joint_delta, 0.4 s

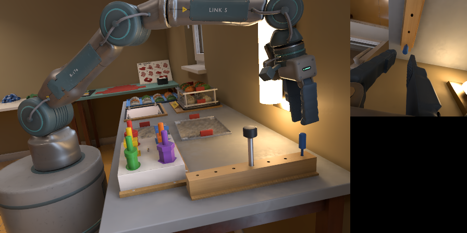R joints 36 50 49 4 71 -22, 654 -429 144, 17 -4 -98, 26 97 1, 30. Torso joints 106. Base. Camera 197 -886 336, 28 92 -26, 94 -32 -11

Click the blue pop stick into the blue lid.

R499505526496470499500 B500500500
